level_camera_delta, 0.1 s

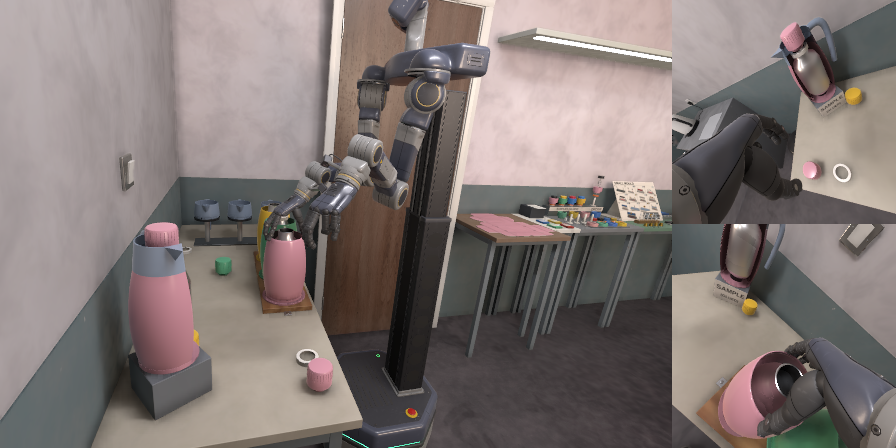R -135 396 1131, 2 100 -8, -89 -2 -46, 96, tips 18 -15 122, 21 107 124, 4 109 125, -13 105 122, -28 100 105. L -10 283 809, 0 100 0, 67 0 74, 64, tips 15 -7 124, 24 -86 125, 7 -86 125, -10 -40 66, -21 -39 60. Base. Camera 635, 2 29 96, 100 -8 0

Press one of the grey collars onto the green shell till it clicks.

R497506500500535501497t495517502i499486504m500489502r501495501 L499500499500500500501t500500500i500500500m500501500r500500500l500500500 B500500500
